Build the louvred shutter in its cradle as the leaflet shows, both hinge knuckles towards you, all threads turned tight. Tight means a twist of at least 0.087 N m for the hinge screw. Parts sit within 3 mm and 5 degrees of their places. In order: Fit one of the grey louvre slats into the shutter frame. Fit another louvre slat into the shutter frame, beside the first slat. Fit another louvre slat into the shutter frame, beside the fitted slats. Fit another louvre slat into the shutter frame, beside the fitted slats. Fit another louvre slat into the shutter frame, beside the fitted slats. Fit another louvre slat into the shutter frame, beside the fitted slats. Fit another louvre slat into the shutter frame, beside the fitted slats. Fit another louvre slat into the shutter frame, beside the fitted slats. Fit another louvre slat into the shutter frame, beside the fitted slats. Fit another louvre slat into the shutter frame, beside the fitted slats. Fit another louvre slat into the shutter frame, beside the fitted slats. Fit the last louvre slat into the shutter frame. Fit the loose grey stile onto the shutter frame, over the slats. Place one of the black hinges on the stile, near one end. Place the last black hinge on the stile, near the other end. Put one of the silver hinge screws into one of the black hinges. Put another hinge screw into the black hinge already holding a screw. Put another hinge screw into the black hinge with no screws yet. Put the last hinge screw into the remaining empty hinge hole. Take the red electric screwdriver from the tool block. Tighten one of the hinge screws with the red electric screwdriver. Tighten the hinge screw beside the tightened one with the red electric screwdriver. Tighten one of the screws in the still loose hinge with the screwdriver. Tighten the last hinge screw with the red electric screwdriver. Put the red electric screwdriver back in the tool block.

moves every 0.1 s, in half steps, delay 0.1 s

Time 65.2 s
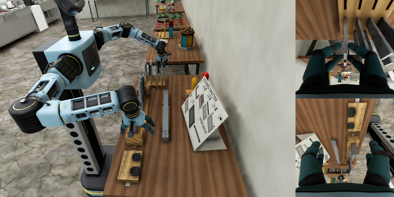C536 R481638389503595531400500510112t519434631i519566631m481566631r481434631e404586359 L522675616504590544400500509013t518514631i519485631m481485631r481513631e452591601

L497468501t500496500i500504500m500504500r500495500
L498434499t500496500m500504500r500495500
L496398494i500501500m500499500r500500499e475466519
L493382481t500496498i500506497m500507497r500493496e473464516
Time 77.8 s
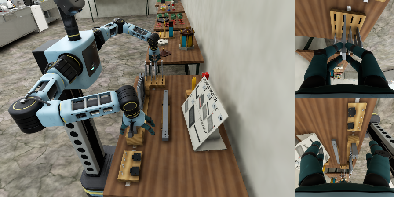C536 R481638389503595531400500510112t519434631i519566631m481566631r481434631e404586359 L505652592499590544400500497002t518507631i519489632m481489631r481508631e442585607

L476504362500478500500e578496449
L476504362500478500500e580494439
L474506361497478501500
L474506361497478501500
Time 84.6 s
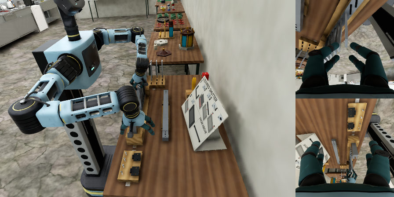C536 R481638389503595531400500510112t519434631i519566631m481566631r481434631e404586359 L474660515478590537415501447026t518521631i519479631m481478631r481520631e477592567

L525484628502522501500e451476601
L526498639502526501500e441484600
L527502642502528501500e433486599
L528502640502528501500e426488593
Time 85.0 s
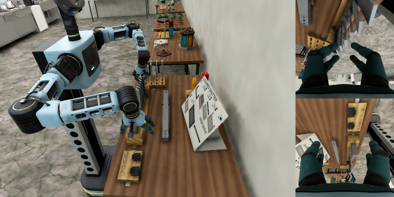C536 R481638389503595531400500510112t519434631i519566631m481566631r481434631e404586359 L479657536482590540409500459027t518522631i519478631m481478631r481522631e470587583

L528502640502526501500e419490585
L528502640502526501500
L527504642503526499500
L527504642503528499500
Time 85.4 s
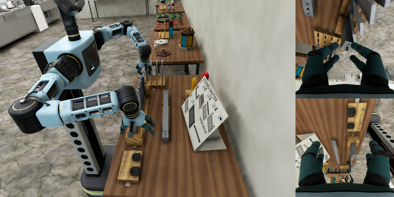C536 R481638389503595531400500510112t519434631i519566631m481566631r481434631e404586359 L484657559488590542404500473027t518522631i519478631m481478631r481522631e456586598

L527504642503528499500
L529502643503528499500
L529502643503528499500
L527502642503528499500
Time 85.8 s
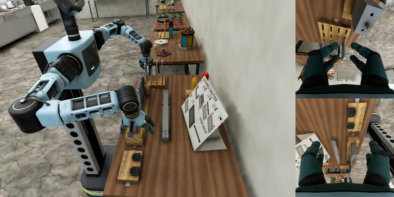C536 R481638389503595531400500510112t519434631i519566631m481566631r481434631e404586359 L489658583495590543401500489027t518522631i519478631m481478631r481522631e440587608

L528504640503526499500
L527518637503524499500
L523532631503522499500
L518548606
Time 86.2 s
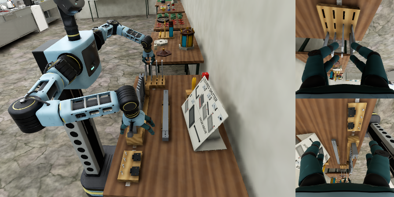C536 R481638389503595531400500510112t519434631i519566631m481566631r481434631e404586359 L495660606501590544400500504027t518522631i519478631m481478631r481522631e428588612

L509554578501508498500
L504540542501504498500
L499522520
hold
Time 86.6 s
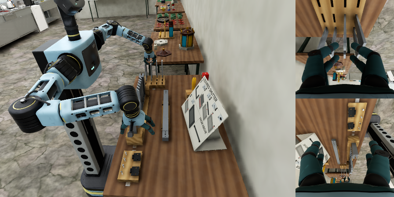C536 R481638389503595531400500510112t519434631i519566631m481566631r481434631e404586359 L497668619504590544400500509027t518522631i519478631m481478631r481522631e426589613

L497500501
hold
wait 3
L499500497
hold
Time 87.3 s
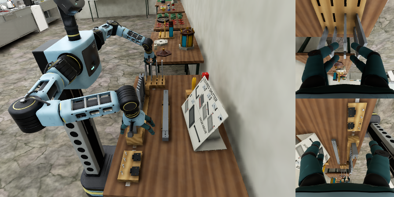C536 R481638389503595531400500510112t519434631i519566631m481566631r481434631e404586359 L497668619504590544400500509027t518522631i519478631m481478631r481522631e426589613

hold
hold
L498514499t500494500i500505500m500505500r500495500
L498530499
L498538499t500494500i500505500m500505500r500495500
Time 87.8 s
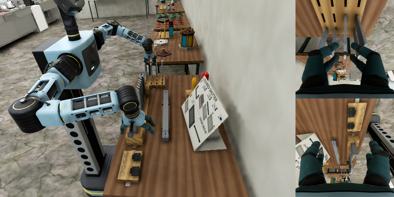C536 R481638389503595531400500510112t519434631i519566631m481566631r481434631e404586359 L497669619504590544400500509025t518521631i519479631m481479631r481521631e426589613

L498532499t500494500i500505500m500505500r500495500
L498520499t500494500i500505500m500505500r500495500
L498510499t500494500i500505500m500505500r500495500
Lt500494500i500505500m500505500r500495500
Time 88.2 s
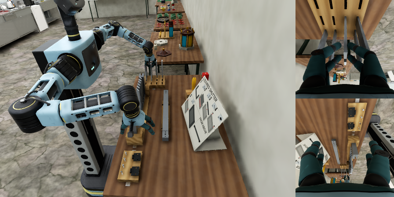C536 R481638389503595531400500510112t519434631i519566631m481566631r481434631e404586359 L497674619504590544400500509011t518513631i519485631m481485631r481515631e429589612

L497496501t500494500i500505500m500505500r500495500
L497470501t500499500i500501500m500501500r500495500
L498438499t500500499r500495500
L498404495t500494498i500506498m500506498r500496498
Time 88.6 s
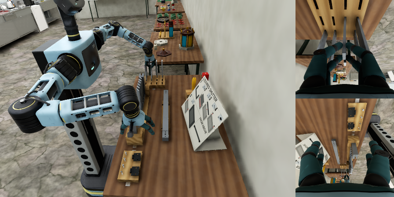C536 R481638389503595531400500510112t519434631i519566631m481566631r481434631e404586359 L497674619504590544400500509005t518509632i519488632m481488632r481510632e429589612

L498386486500498500500t500489496i500514494m500514494r500490495
L501400456500494500500t500485493i500521490m500521490r500484491
L507428421502490501500t500486493i500523489m500521490r500481490
L511466390501486503500
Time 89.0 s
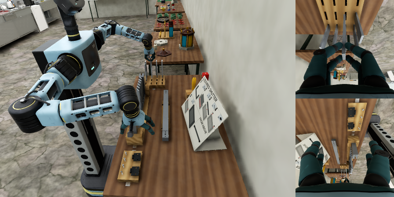C536 R481638389503595531400500510112t519434631i519566631m481566631r481434631e404586359 L497657616504590544400501508002t518507631i519488632m481489631r481508631e424588613

Re504500502 L512492373501482503500i500522489e581486479
L507506366499480502500
L502506366500480500500
L496506365500480500500
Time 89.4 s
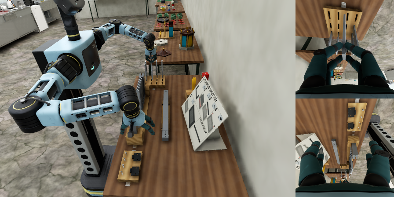C536 R482638389503595531400500510112t519434631i519566631m481566631r481434631e404586359 L499653596500590544400500499002t519507631i519488632m481489631r481508631e435586610

L493504363498480499500
L488504363498480499500e589492443
L485504364498480499500e588494436
L483502365497480501500e585496430
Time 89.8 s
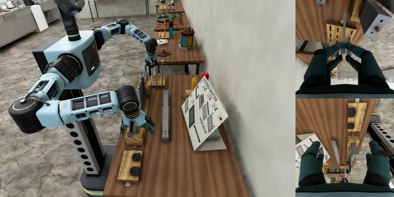C536 R481638389503595531400500510112t519434631i519566631m481566631r481434631e404586359 L498654573495589544401501487002t519507631i519488632m481489631r481508631e450585603

L481502364497480501500e582504422
L482502363497480501500e579508414
L481502364498480499500e573510409
L481502364498480499500e568510404
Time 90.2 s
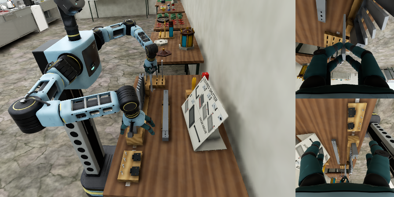C536 R481638389503595531400500510112t519434631i519566631m481566631r481434631e404586359 L496655550490589544403500476002t519507631i519488632m481489631r481508631e465585590

L481502364498480499500e559510400
L481502364497480501500
L483502365497480501500
L483502365498480499500
